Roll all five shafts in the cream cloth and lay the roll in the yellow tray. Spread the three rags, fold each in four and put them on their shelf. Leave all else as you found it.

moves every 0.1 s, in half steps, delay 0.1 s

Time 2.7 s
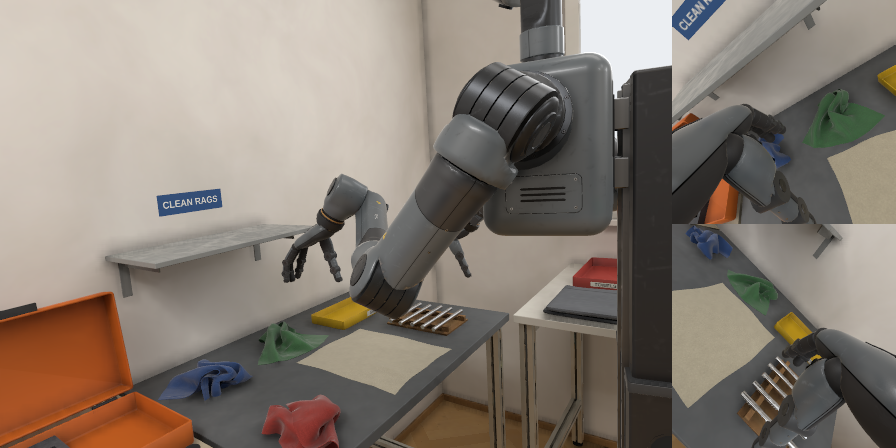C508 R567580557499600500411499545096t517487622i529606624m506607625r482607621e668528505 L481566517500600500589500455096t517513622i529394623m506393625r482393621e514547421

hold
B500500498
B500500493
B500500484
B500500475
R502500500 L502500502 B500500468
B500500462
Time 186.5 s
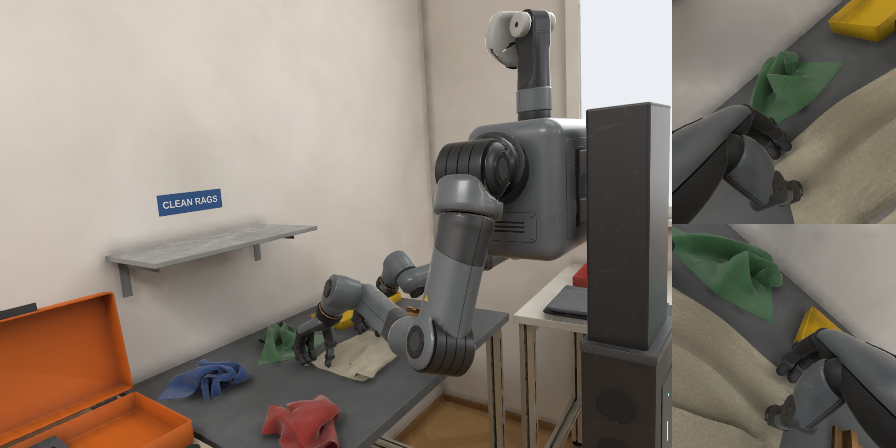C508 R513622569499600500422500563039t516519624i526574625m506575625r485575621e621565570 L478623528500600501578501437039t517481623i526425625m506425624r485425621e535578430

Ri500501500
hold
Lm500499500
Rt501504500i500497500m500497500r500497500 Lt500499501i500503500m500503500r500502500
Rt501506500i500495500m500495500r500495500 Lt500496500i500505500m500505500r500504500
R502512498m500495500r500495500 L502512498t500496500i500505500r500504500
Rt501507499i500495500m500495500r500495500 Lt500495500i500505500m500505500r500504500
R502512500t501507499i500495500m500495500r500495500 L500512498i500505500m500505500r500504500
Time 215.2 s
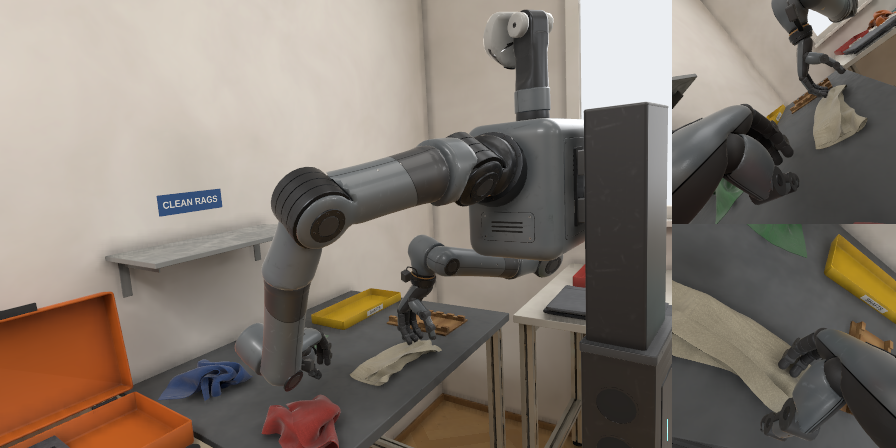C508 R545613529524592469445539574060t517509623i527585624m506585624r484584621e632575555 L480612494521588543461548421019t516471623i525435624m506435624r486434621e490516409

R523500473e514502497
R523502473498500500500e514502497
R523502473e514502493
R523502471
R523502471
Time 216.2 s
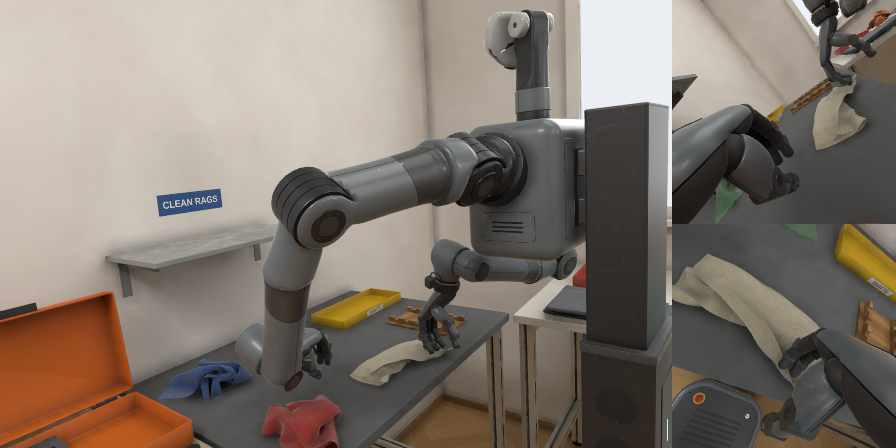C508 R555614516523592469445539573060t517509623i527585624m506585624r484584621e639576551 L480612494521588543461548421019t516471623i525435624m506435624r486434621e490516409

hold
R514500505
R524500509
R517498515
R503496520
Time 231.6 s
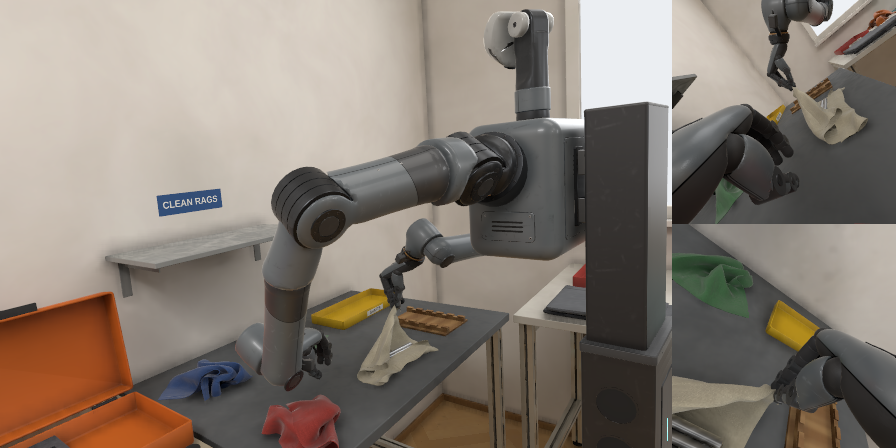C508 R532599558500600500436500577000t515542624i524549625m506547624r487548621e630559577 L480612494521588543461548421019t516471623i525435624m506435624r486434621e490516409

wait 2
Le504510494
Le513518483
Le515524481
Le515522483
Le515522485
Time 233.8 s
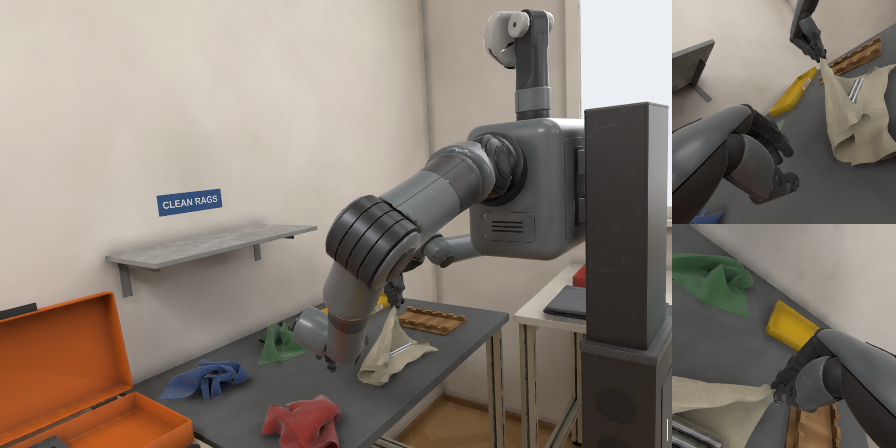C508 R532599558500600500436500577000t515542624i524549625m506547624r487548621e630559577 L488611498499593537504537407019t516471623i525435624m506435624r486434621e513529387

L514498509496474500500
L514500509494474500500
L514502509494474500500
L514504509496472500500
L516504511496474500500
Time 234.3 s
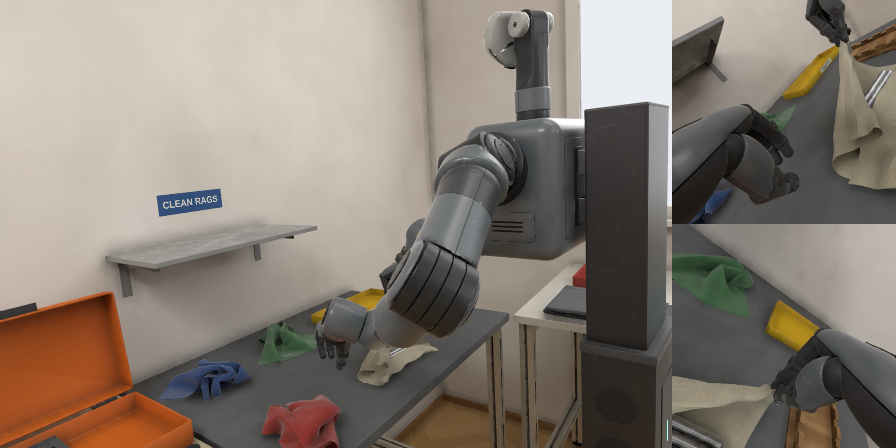C508 R532599558500600500436500577000t515542624i524549625m506547624r487548621e630559577 L491611500491595531527532409019t516471623i525435624m506435624r486434621e531546384

L516504509496474500500
L514504509496474498500
L514506509496474498500
L516506511496474498500
L516506509496472498500
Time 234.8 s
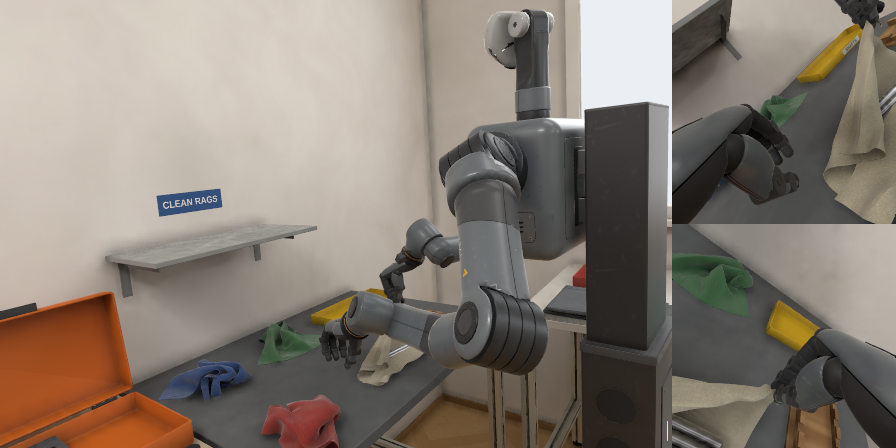C508 R532599558500600500436500577000t515542624i524549625m506547624r487548621e630559577 L495613502486596525550529418019t516471623i525435624m506435624r486434621e552561391

L516506509496474498500
L516512511496474498500
L516520511496476498500
L514528511498484500500
L510532508
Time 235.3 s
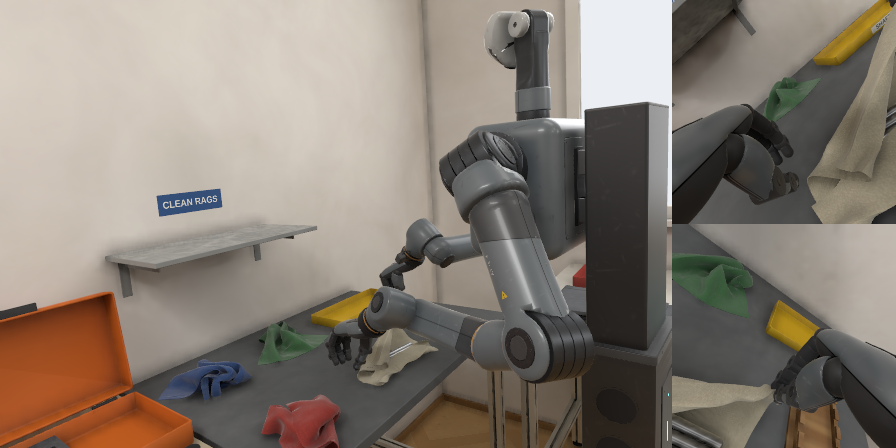C508 R532599558500600500436500577000t515542624i524549625m506547624r487548621e630559577 L499617505483597518568525431019t516471623i525435624m506435624r486434621e569569403

L504522504
hold
L500500500
hold
hold
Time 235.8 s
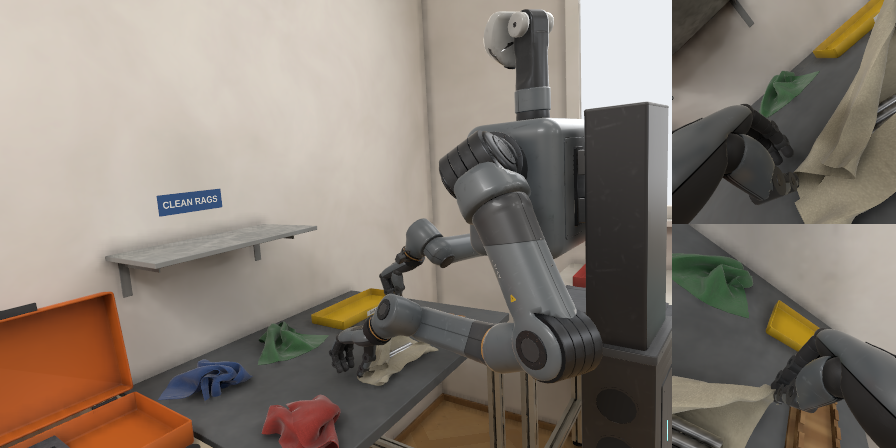C508 R532599558500600500436500577000t515542624i524549625m506547624r487548621e630559577 L500620506482597517569525432019t516471623i525435624m506435624r486434621e571569404

L500506500
L498514502
L498514502
L498510502
L500510500
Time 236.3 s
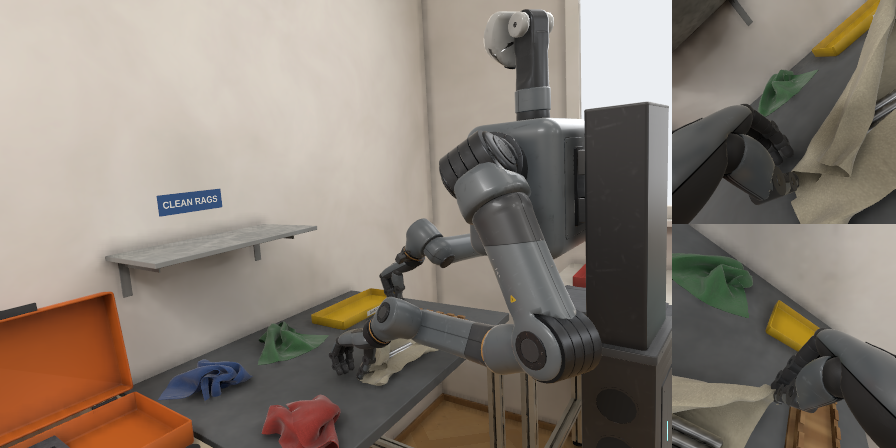C508 R532599558500600500436500577000t515542624i524549625m506547624r487548621e630559577 L500622506482597518569525432019t516471623i525435624m506435624r486434621e571570405

Lt501501500
L498510500
Lt501502501
Lt501502501
Lt501503501
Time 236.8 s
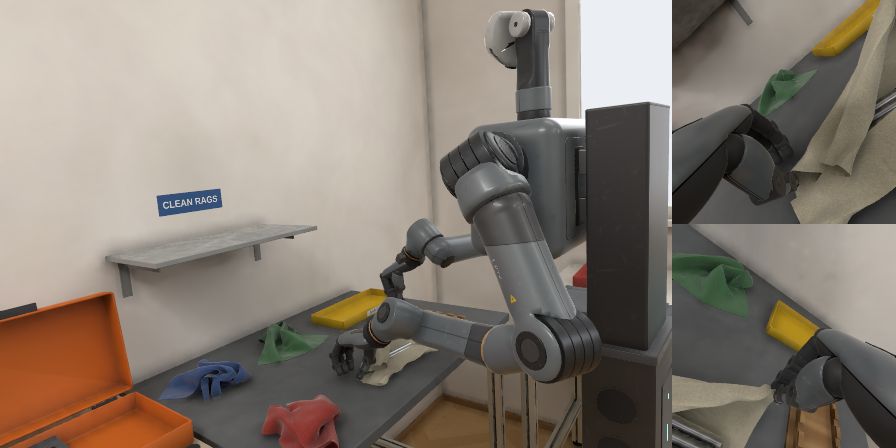C508 R532599558500600500436500577000t515542624i524549625m506547624r487548621e630559577 L500622506482597517569525432019t517470623i525435624m506435624r486434621e570570405

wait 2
R500500502
R502502506 Lt501503501
R504504508 Lt501504501
R506506510
R506504510
R506504508
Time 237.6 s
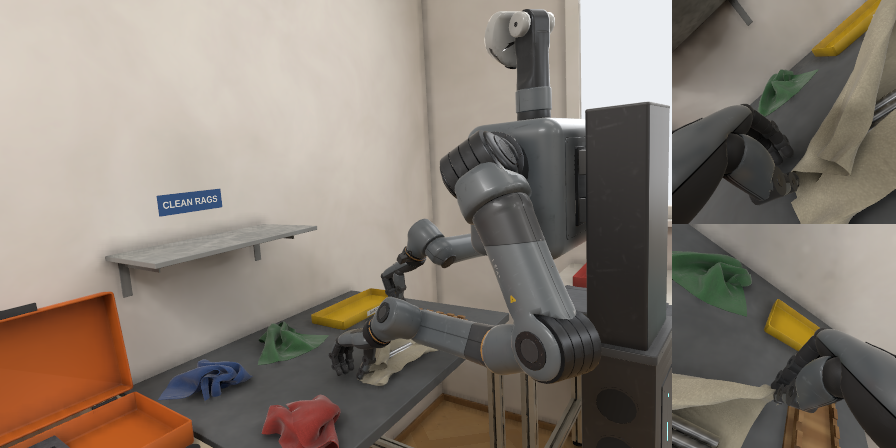C508 R533600560500600500436500577000t515542624i524549625m506547624r487548621e632558578 L500622506482597518569525432019t517471623i525435624m506435624r486434621e570570405

R506504508
R506506510
R506506510 Lt501504501
R506504508
R506504508
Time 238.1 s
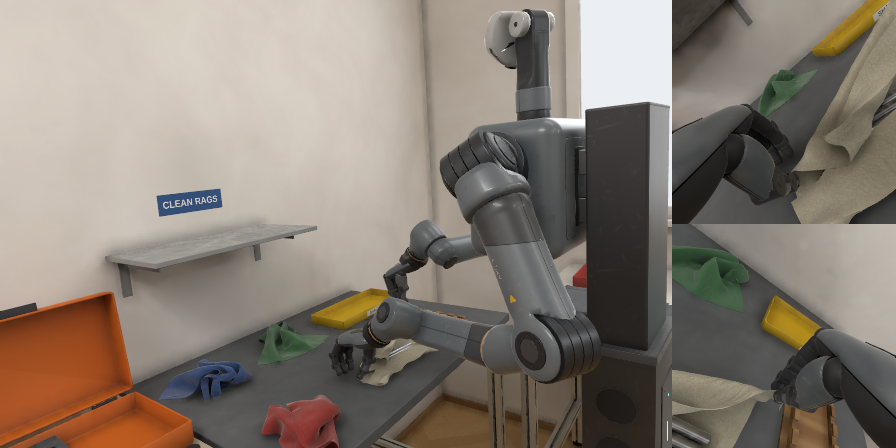C508 R535601562500600500436500577000t515542624i524549625m506547624r487548621e635558578 L500622506482597518569525432019t517471623i525435624m506435624r486434621e570570405

R506504510e510490508 Lt501505501
R506504510
R506504510500498500500
R506504508
R506504508
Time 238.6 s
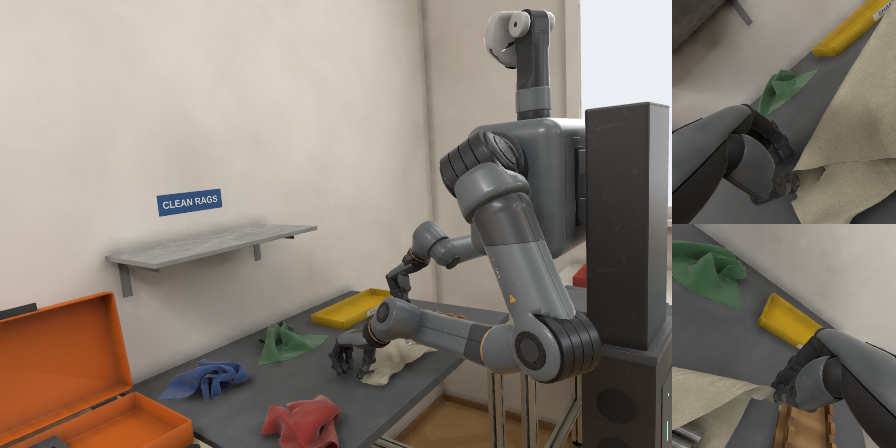C508 R537602564500600500436500576000t515542624i524549625m506547624r487548621e638556580 L500622506482597518569525432020t517471623i525435624m506435624r486434621e570570405

R506504510
R506504510
R506504510498500500500 Lt501505502
R504504506
hold
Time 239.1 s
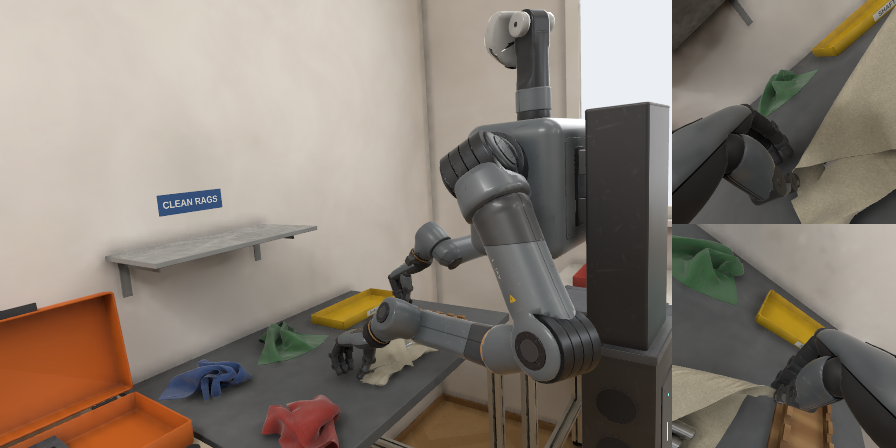C508 R539603566500600500435500576000t515542624i524549625m506547624r487548621e640555580 L500622506482597518569525432020t517471624i525435624m506435624r486434621e570570405

hold
R498500502
hold
hold
R498500502 Lt500506500
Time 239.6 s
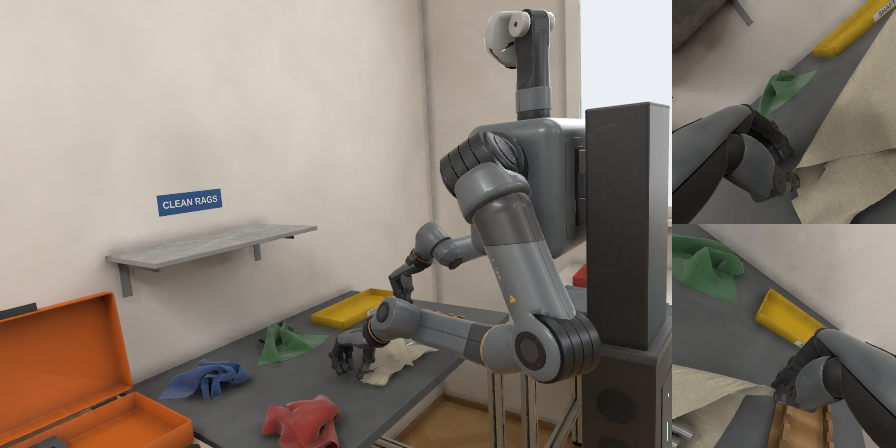C508 R539603566500600500435500576000t515542624i524549625m506547624r487548621e640555580 L500622506482597518569525432020t517471624i525435624m506435624r486434621e570570405

R498500504
hold
hold
hold
hold
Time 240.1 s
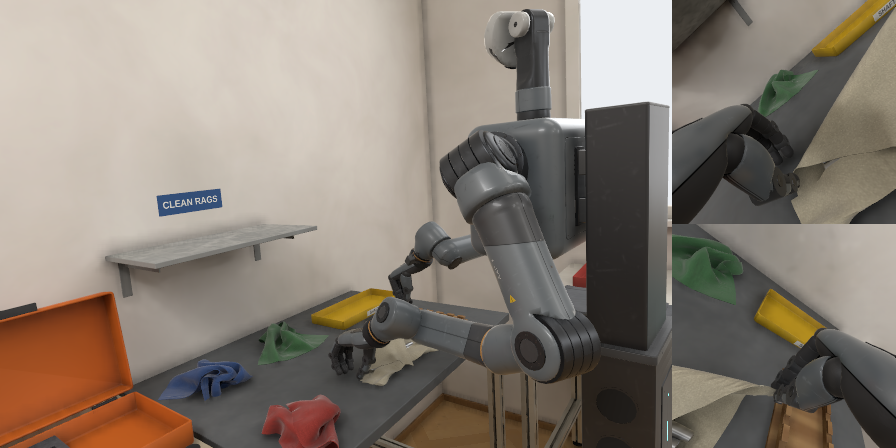C508 R538603567500600500435500576000t515542624i524549625m506547624r487548621e640555580 L500622506482597518569525432020t517472623i525435624m506435624r486434621e570570405

hold
hold
L502494500500502498500
L504476500500504498500t501510501i500496500m500496500r500496500
L514458503500510500500t500509500i501493500m500493500r499493500
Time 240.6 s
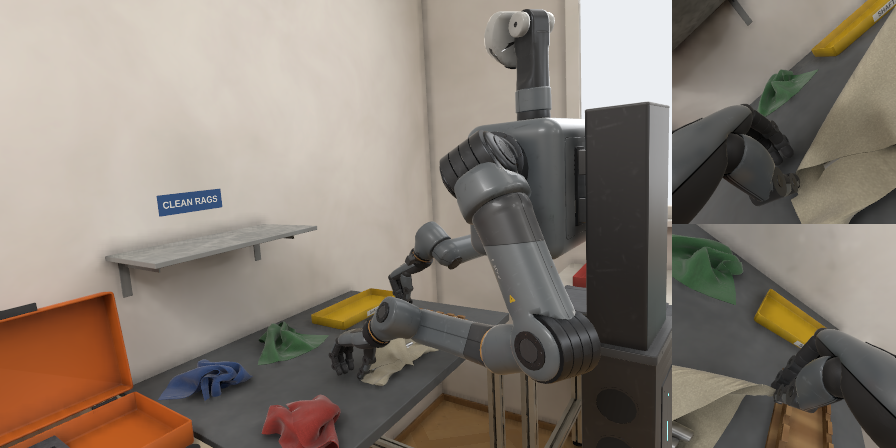C508 R538603567500600500435501576000t515542624i524549625m506547624r487548621e640555580 L500621506483597518568524431024t517475624i525435624m506435624r486434621e569569404

R500500500 L532450507500514502500t500503499
L548460512502518502500t499499499
L559474517502520500500
L563482519502520500500t500498500
L563486521502520502500
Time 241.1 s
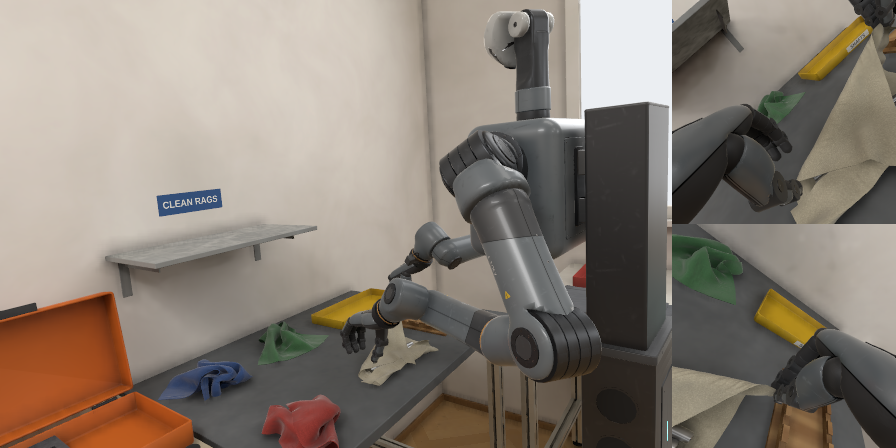C508 R538603567500600500435501576000t515542624i524549625m506547624r487548621e640555580 L513610510485597521556526421035t517479623i526428624m506428624r485427621e567566398

L565494521502520502500
L565500523504516500500
L561510523504512500500
L557518522502510500500
R500500500 L545520518502508500500
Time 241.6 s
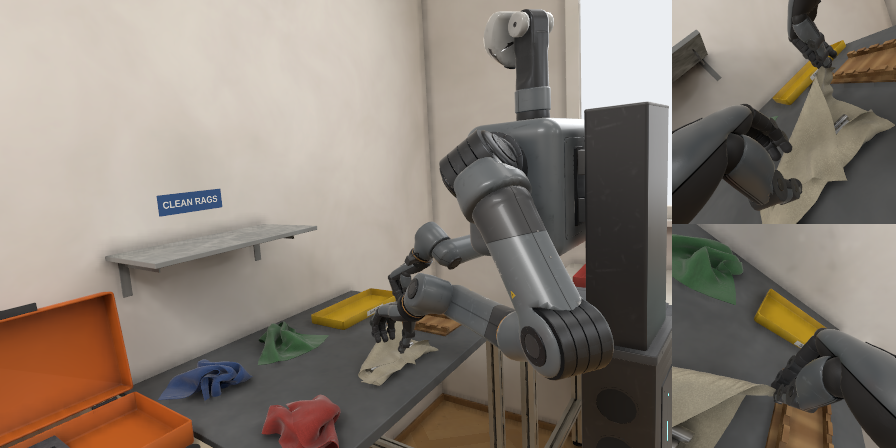C508 R538603567500600500435501576000t515542624i524549625m506547624r487548621e640555580 L529611515487596525544528415034t517478623i526428624m506428624r485427621e572565398

L529514513
L516508507
hold
hold
hold
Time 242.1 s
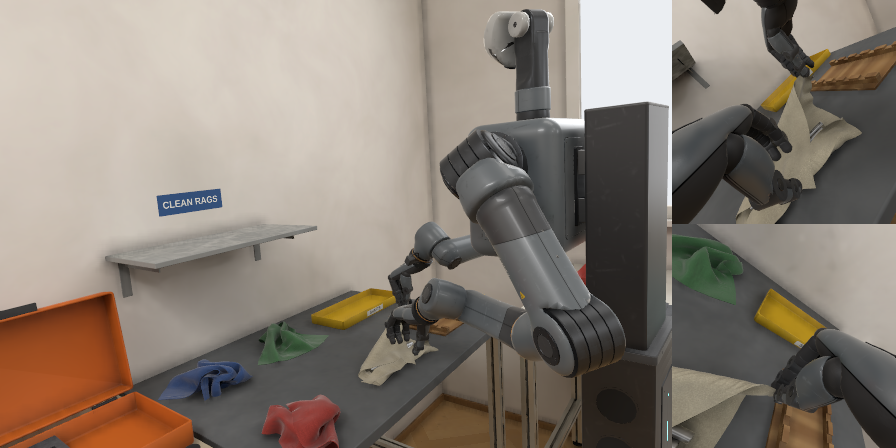C508 R538603567500600500435501576000t515542624i524549625m506547624r487548621e640555580 L535613518488596526542529414034t517478623i526428624m506428624r485427621e575565399

hold
L500502502498498500500t500504500i500496500m500496500r500497500
L502504504496494500500t500509500i501491500m500491500r499491500
L502506504496492498500t500513500i501488500m500488500r499488500
L502506504496492498500
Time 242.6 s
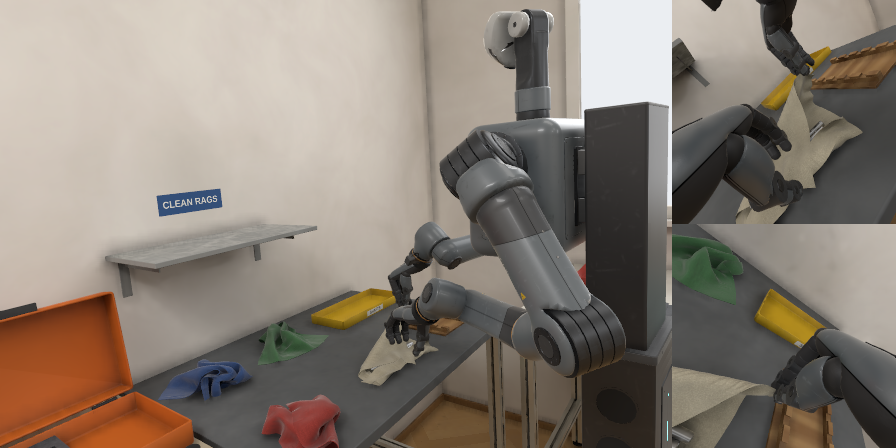C508 R538603567500600500435501576000t515542624i524549625m506547624r487548621e640555580 L535614518487596524545527415046t517484623i526422624m506422624r485421621e577566402

L500504504496492500500t500505500
L502504504496492498500
L502508504496492498500
L502508504496492498500
L500512504496494498500e505506512
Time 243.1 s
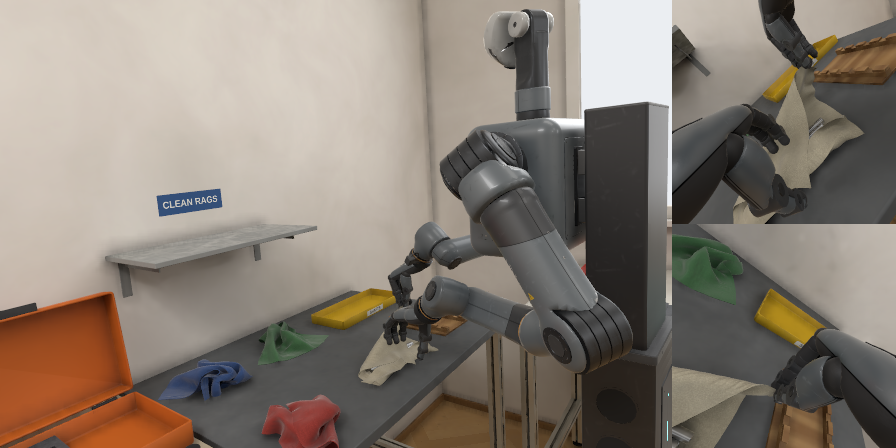C508 R538603567500600500435501576000t515542624i524549625m506547624r487548621e640555580 L535616519487597520551523418060t517491623i527415624m506415624r484415621e582567406

L500518504496494498500e503506512
L500520504
L500520502
hold
L500504500
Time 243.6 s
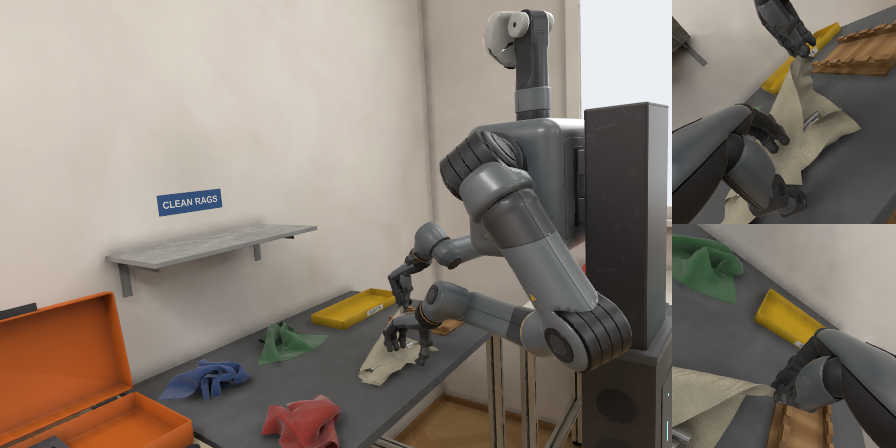C508 R538603567500600500435501576000t515542624i524549625m506547624r487548621e640555580 L535621520488598517555521419060t517491623i527415624m506415624r484415621e583568408

hold
hold
L496500506e486508501
L494500510e476512503
L491500512e472512503
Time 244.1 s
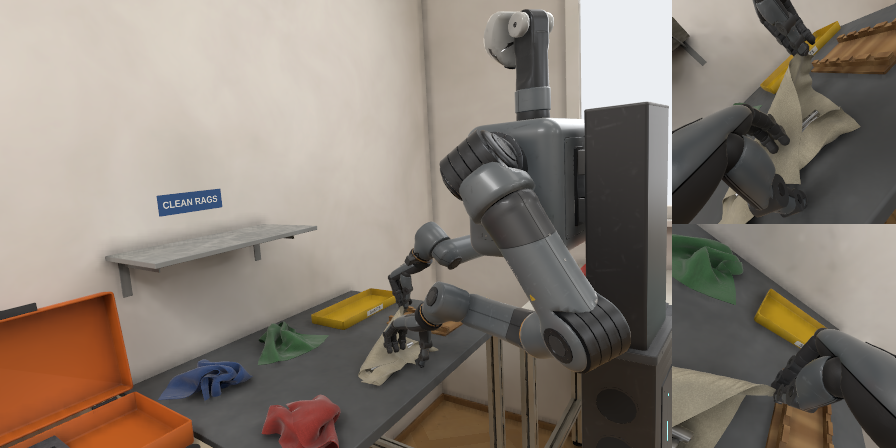C508 R538603567500600500435501576000t515542624i524549625m506547624r487548621e640555580 L535621521488598517555521419060t517491623i527415624m506415624r484415621e580569409

L493498512500500498500e474512505
L493498512e482510507
L494498510e490508508
L496500506
hold
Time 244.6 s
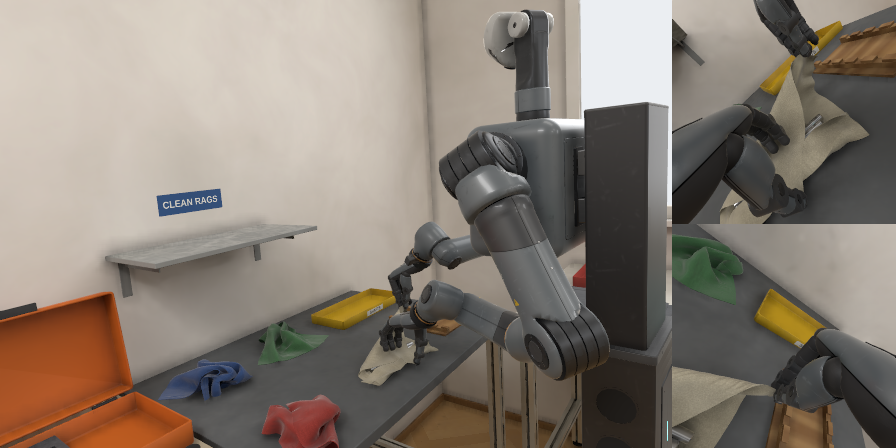C508 R538603567500600500435501576000t515542624i524549625m506547624r487548621e640555580 L533621524489598517555521419060t517491623i527415624m506415624r484415621e576572410

hold
hold
hold
hold
hold
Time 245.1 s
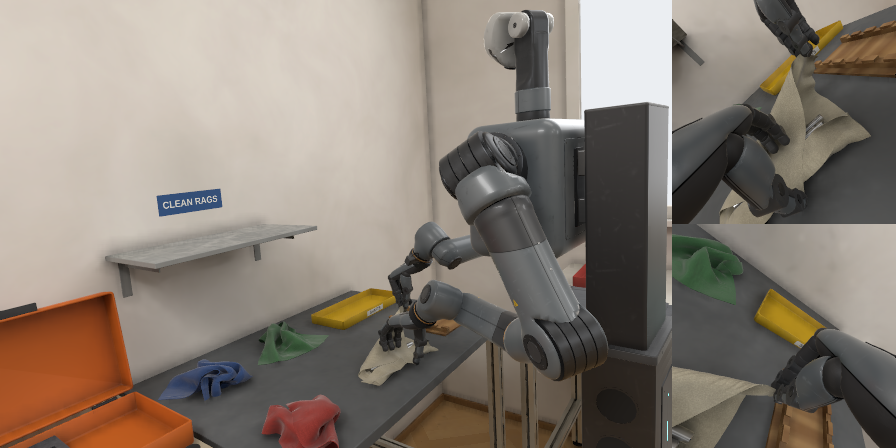C508 R538603567500600500435500576000t515542624i524549625m506547624r487548621e640555580 L533621524489598517555521419060t517491623i527415624m506415624r484415621e576572410

L500496500502500502500
L498492502506500504500
L496494508506500504500
L491498512504500504500
L494502508
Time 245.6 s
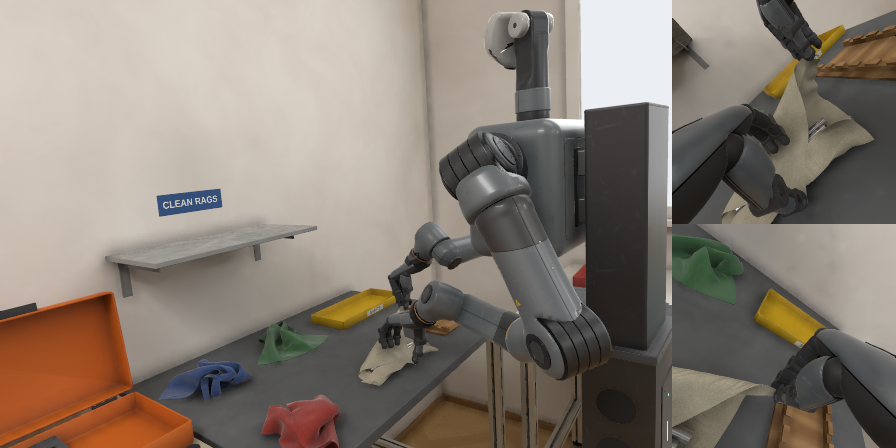C508 R538603567500600500435500576000t515542624i524549625m506547624r487548621e640555580 L532619525486597521554525420060t517491623i527415624m506415624r484415621e577572411

L498506502502500500500
hold
hold
L500500500
hold
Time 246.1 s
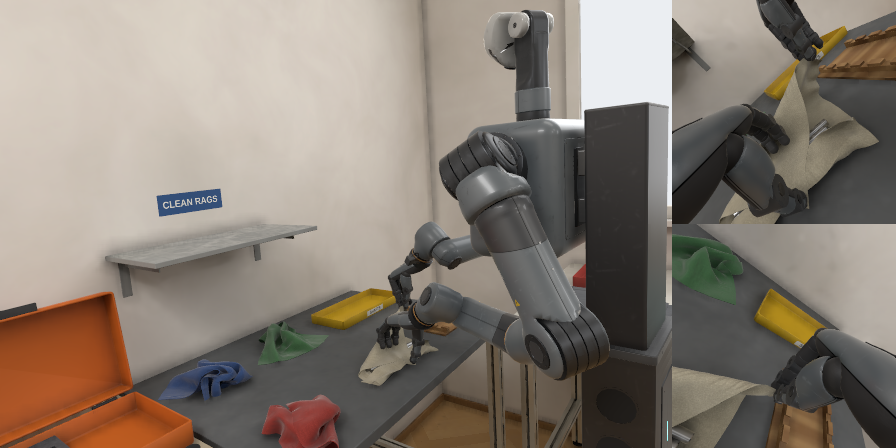C508 R538603567500600500435500576000t515542624i524549625m506547624r487548621e640555580 L531620526485597521554526420060t517491623i527415624m506415624r484415621e577572411

hold
L500502500
L500506502
L498506502
L498506500
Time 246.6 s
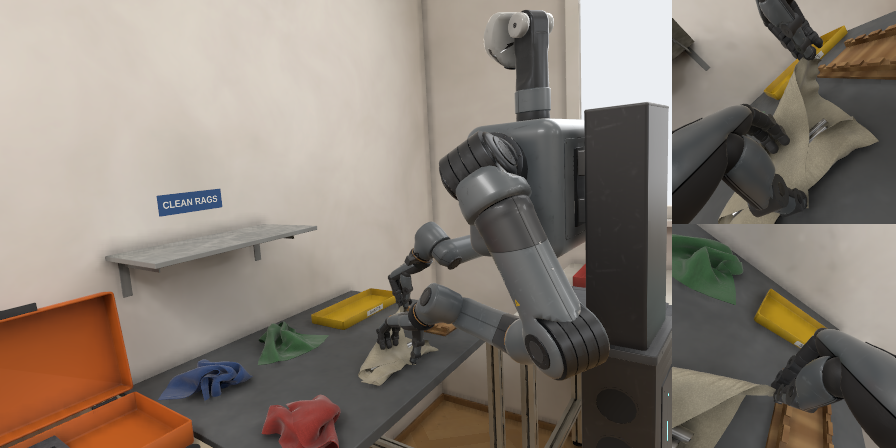C508 R538603567500600500435500576000t515542624i524549625m506547624r487548621e640555580 L531621526486597522554526420060t517492623i527415624m506415624r484415621e577572411

hold
hold
hold
R500500494 L502506492
R501502488 L507506486
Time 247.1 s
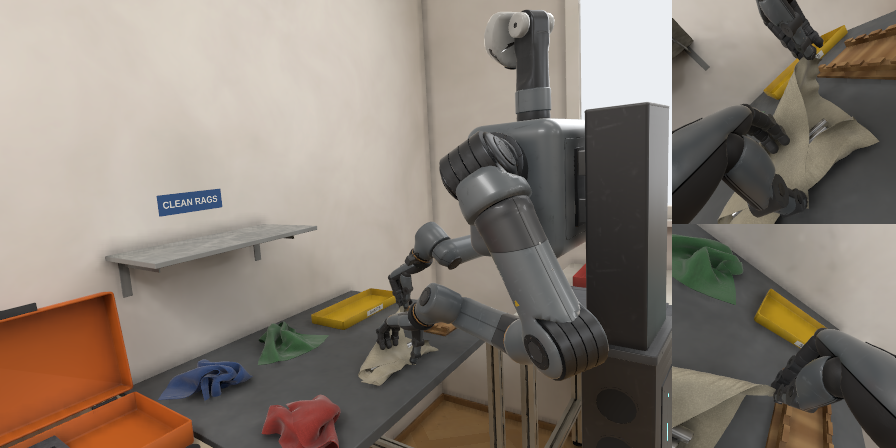C508 R538603567500600500435500576000t515542624i524549625m506547624r487548621e640555580 L531621526486597521554526420060t517491623i527415624m506415624r484415621e577572411

R501502484 L507504482
R503502484 L507504480
R503502484 L507504480t499504500
R501502484 L507504482t499505500
R501502486 L507504482
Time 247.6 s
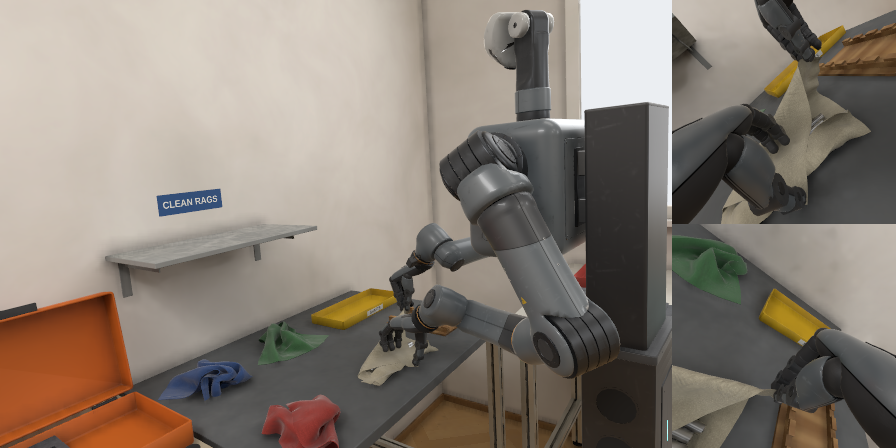C508 R539604563500600500435500576000t515542624i524549625m506547624r487548621e639557579 L533621521486597522554526420057t517489623i527415624m506415624r484415621e579569407

R501504486 L509504480t499506500
R501504484 L509504480
R503502484 L507504480
R503502486 L507504480t500506500
R501502486 L507504482
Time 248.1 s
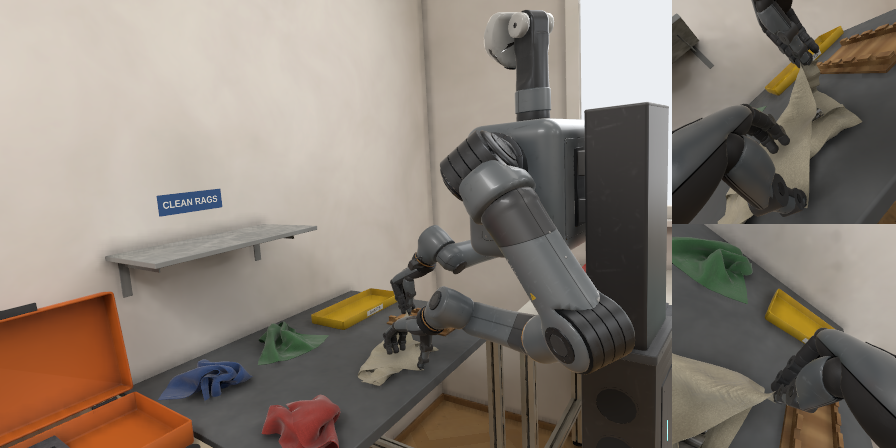C508 R539604559500600500436500576000t515542624i524549625m506547624r487548621e638559577 L535621517486597522554526420059t517491623i527415624m506415624r484415621e582565403

R500502490 L505506488
hold
hold
hold
hold
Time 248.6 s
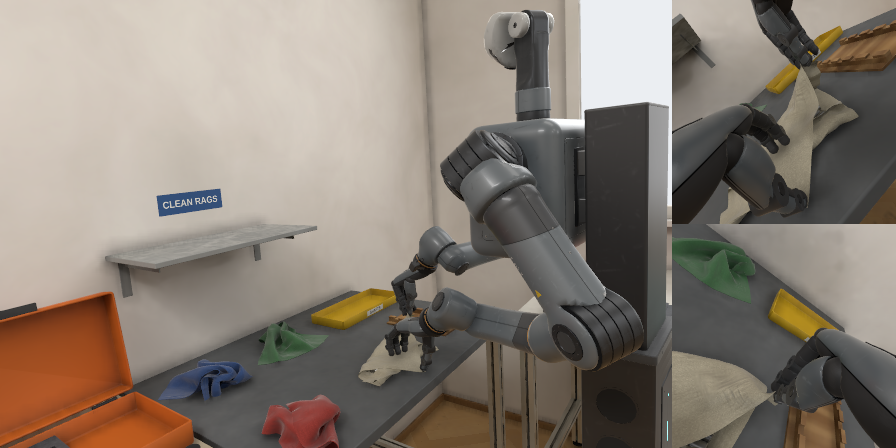C508 R539605557500600499435501576000t515542624i524549625m506547624r487548621e638559577 L536621515486597522554526420060t517491624i527415624m506415624r484415621e583564402

hold
R500498498
hold
hold
R500500500
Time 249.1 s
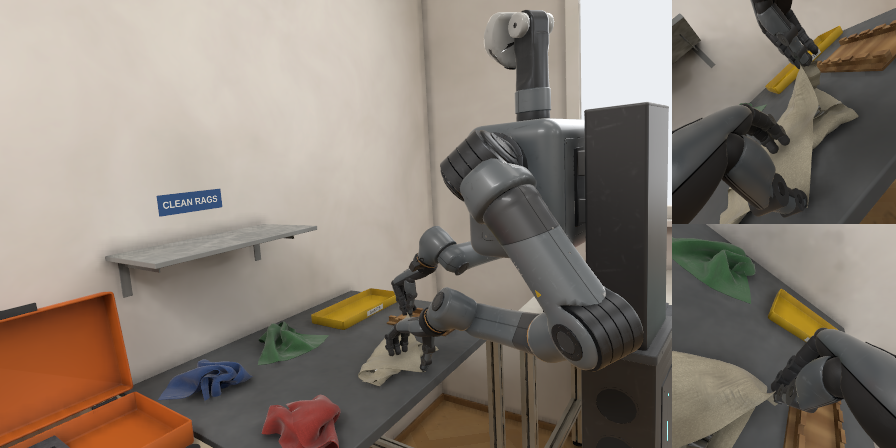C508 R539605557500600500435501576000t515542624i524549625m506547624r487548621e638559577 L536621515486597522554526420060t517491624i527415624m506415624r484415621e583564402

hold
hold
hold
hold
hold
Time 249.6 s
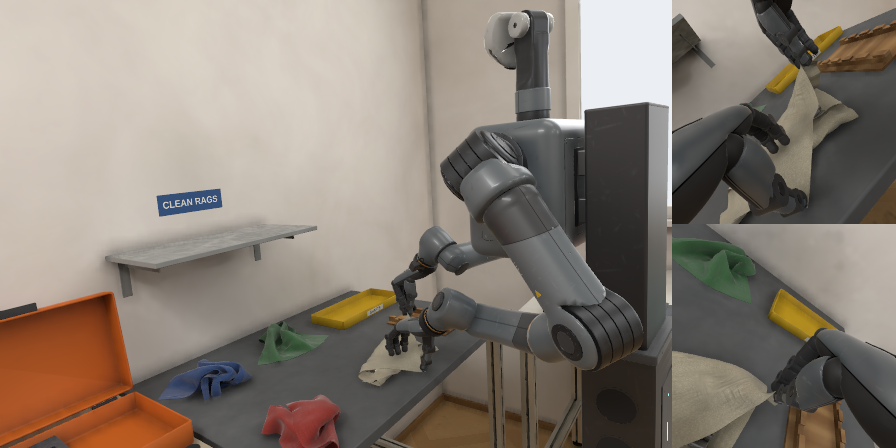C508 R539605557500600499435501576000t515542624i524549625m506547624r487548621e638559577 L536621515486597522554526420060t517491624i527415624m506415624r484415621e583564402

Lt499506500
hold
hold
hold
hold
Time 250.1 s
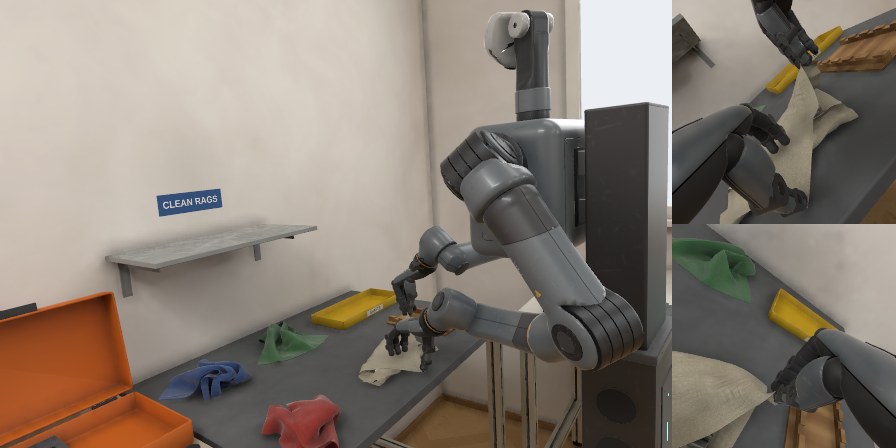C508 R539605557500600499435501576000t515542624i524549625m506547624r487548621e638559577 L536621515486597522554526420060t517491624i527415624m506415624r484415621e583564402

hold
hold
R500500496 L504504492t500498500i500503500m500503500r500504500
R500502492 L509504486t500495500i500504500m500501500r501506500
R500502492 L511504484t501485499i499509500m500504500r501506500
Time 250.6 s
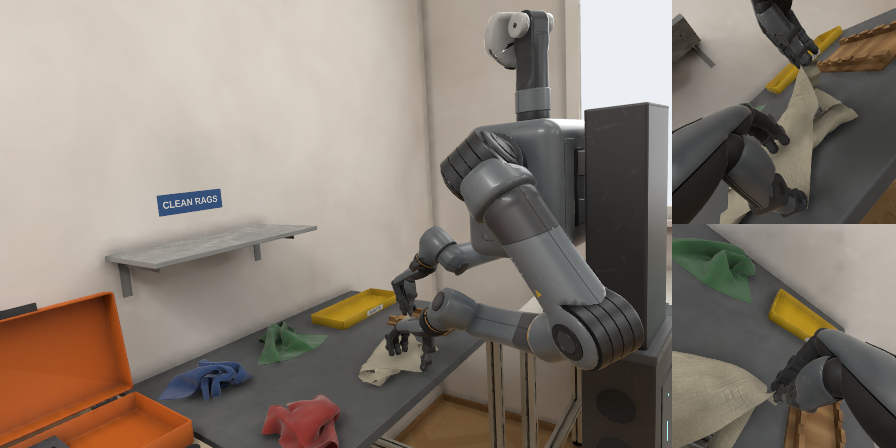C508 R539605556500600499435501576000t515542624i524549625m506547624r487548621e638560576 L536621514486597521554526420054t517488624i527418624m506417624r484418621e584563401

R500500492 L509504486498500500500t501482498i499511500m500506500r500505500
R502500492 L507504488496500500500t502476495i499516498m500510499r500505500
R500502492 L507504488496500498500t501481495i499514497m500511498r501508500
R500502492 L507504488494500496500t499510502i500497501m500501501r500502500
R500502492 L506502490492500494500t498514504i501494502m500502501r500503500
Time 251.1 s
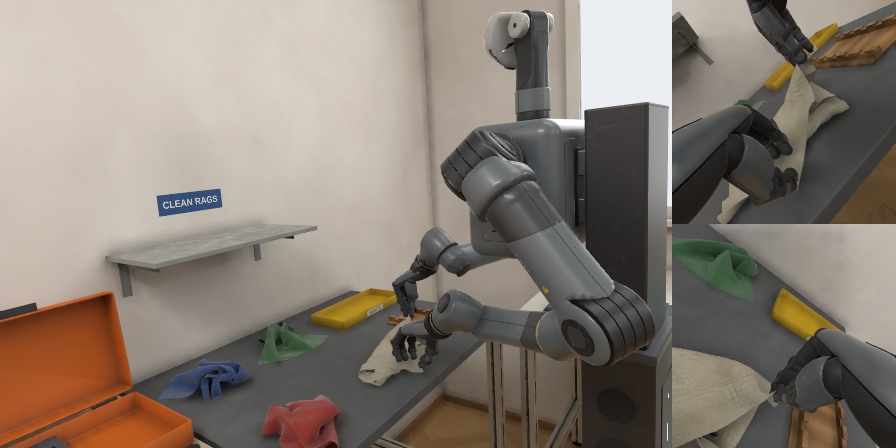C508 R540605554500600500436500576000t515542624i524549625m506547624r487548621e638560576 L538622511487597519554523419014t518462619i525436622m506428623r485427621e584561399

R500502490e496498502 L506502490492500494500
R500502492 L506502490492500494500t500501501i500502500r500503500
L504504494490500494500t500499500i500501500m500500501r500503500
L504504496490500496500t501493499i500504500m500502500r500505500
L502504498492500496500t501484496i499508498m500505498
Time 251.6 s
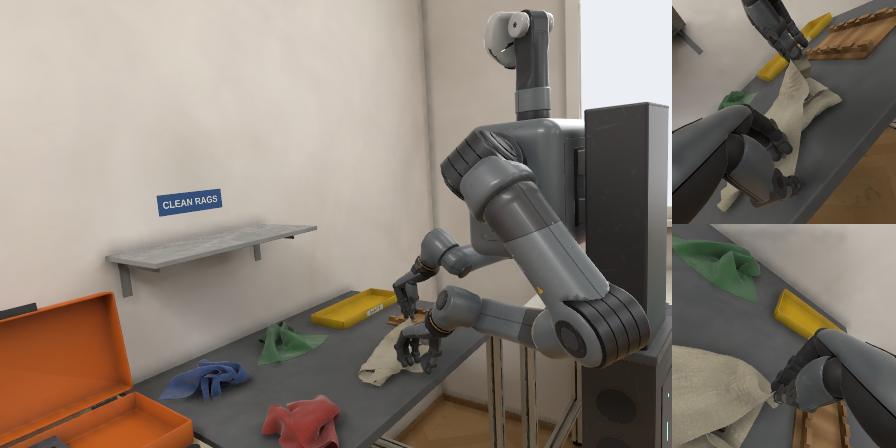C508 R540605553500600500436500576000t515542624i524549625m506547624r487548621e637560576 L540623508493599511556513418028t517474623i526430624m506428625r485430621e581562399

L502504498492500494500t503476492i499514496m500508497
L500502500492500494500t502479492i499512496m500507498
L498502502492500496500t501491497i500506499r500504500
L498502502492500496500t498520506i501492503m500498502r500500499
L500502502492500494500r500499500
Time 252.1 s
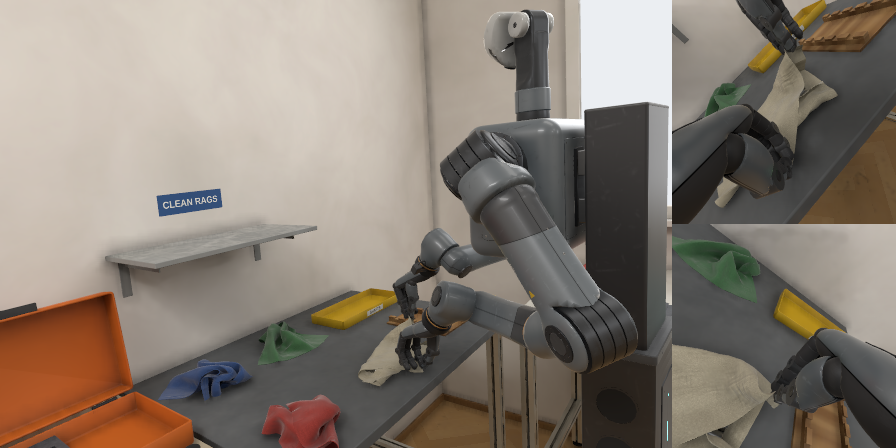C508 R540605553500600499436501576000t515542624i524549625m506547624r487548621e637560576 L540624508498600503556503417002t518457619i525440623m506436623r486436621e579565401

Lr500498500
Li500496501m500499501
Lt500503501i500497501
Lt500503501
hold
L500506500t500502501
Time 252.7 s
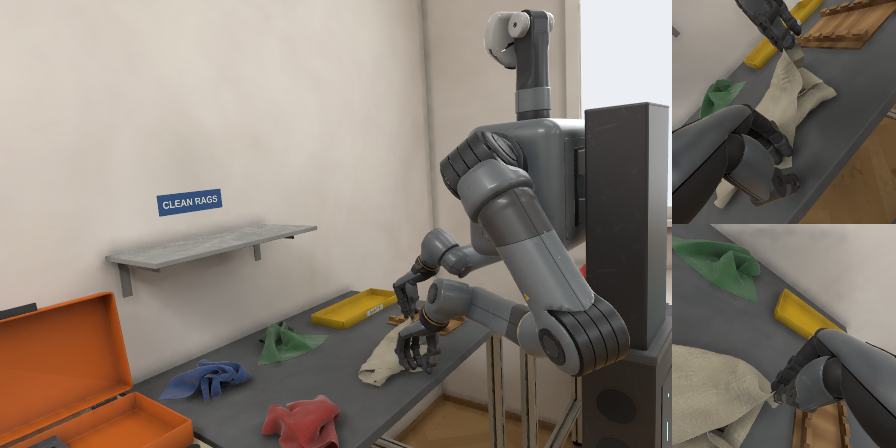C508 R540605553500600499436501576000t515542624i524549625m506547624r487548621e637560576 L540623508499600501556501417022t517473623i525434625m506434625r486434621e578566402

L500508500
L500510498498500500500
R500500500
L500508498
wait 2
R500502498 L500506498496500498500
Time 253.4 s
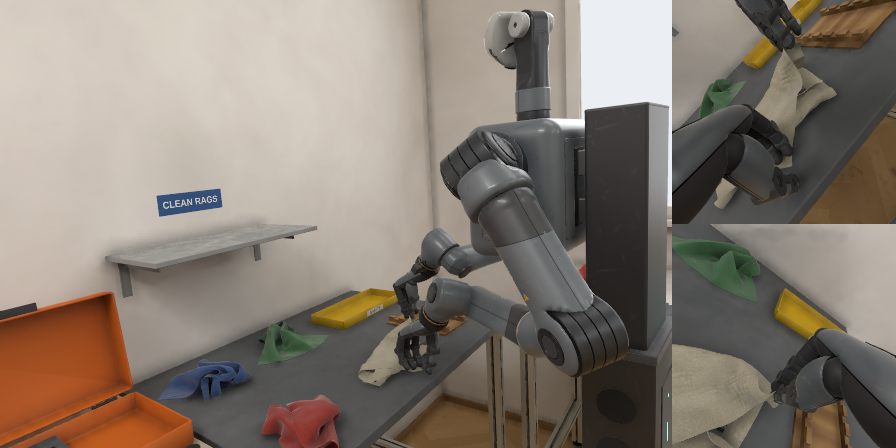C508 R540605553500600500436500576000t515542624i524549625m506547624r487548621e637560576 L540623508500600500556500417022t517472624i525433625m506434625r486434621e578566402

R500504494 L500506498492500496500
R500506494 L502506496492500496500t500501500
R500506494 L506506490t500499500i500501500
R502506494 L509506486
R502506494 L509506484
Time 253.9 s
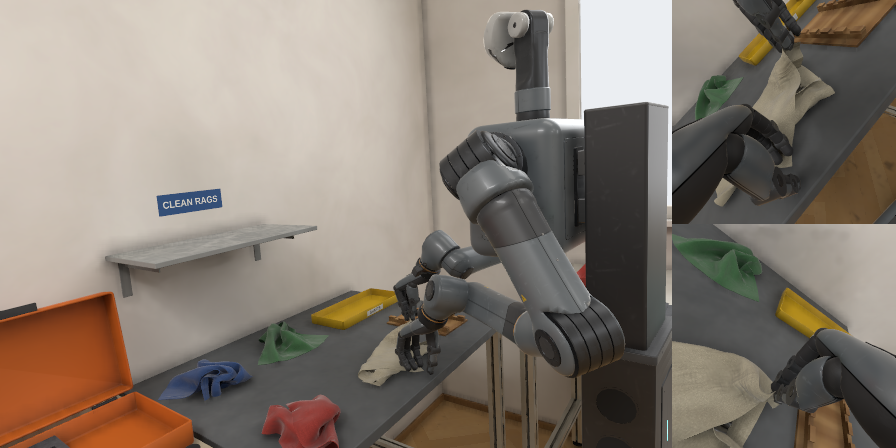C508 R540607551500600499436501576000t515542624i524549625m506547624r487548621e637561575 L541623507502600497556496417023t517473624i525433625m506434625r486434621e578566403

R500506494 L509506486
R500506496 L509506486
R500504496 L509506486
R500504494 L509506486
hold
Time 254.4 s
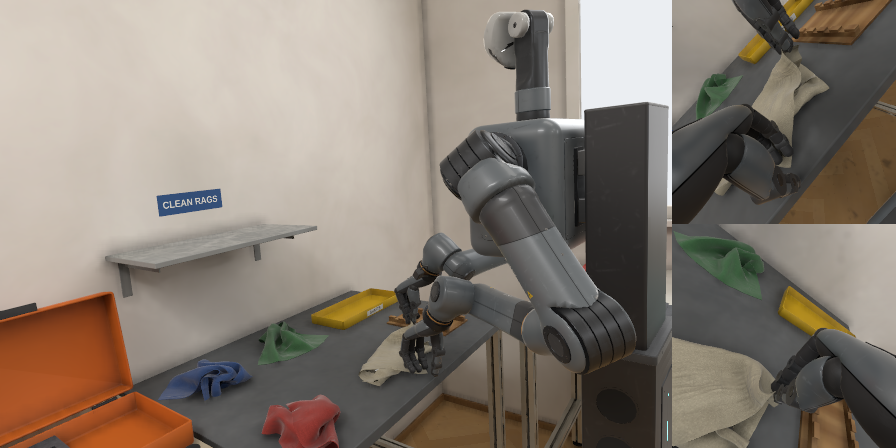C508 R541608550500600499436501576000t515542624i524549625m506547624r487548621e637562574 L543623504502600497556496417023t517473624i525434625m506434625r486434621e579564400

Li500501500
R500500500
hold
hold
L498494498502496500500t500497500i500503500m500503500r500503500
